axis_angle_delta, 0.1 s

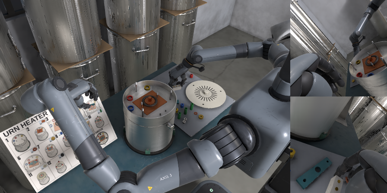R 575 -185 76, -1 0 -100, 46 89 -1, 30, tips 17 13 124, 26 75 125, 6 45 63, -14 43 57. L 524 367 373, 10 -33 -94, -26 90 -34, 20, tips 17 -29 123, 25 -65 125, 6 -65 124, -14 -66 121. Base. Camera -51 624 991, 52 -48 -70, -67 -74 0

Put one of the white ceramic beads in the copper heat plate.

right position: 1.0 -0.7 -2.1; rotation: -0.69 -0.60 -0.41 0.3; gripper: 1.5; thumb: 0.4 2.2 -0.3; index: -0.2 -2.2 -0.5; middle: 0.0 0.0 0.0; ring: 0.0 0.0 0.0
left position: 0.0 0.0 0.0; gripper: 2.0; thumb: 0.0 0.1 0.0; index: 0.0 0.0 0.0; middle: 0.0 0.0 0.0; ring: 0.0 0.0 0.0
base: 0.0 0.0 0.0
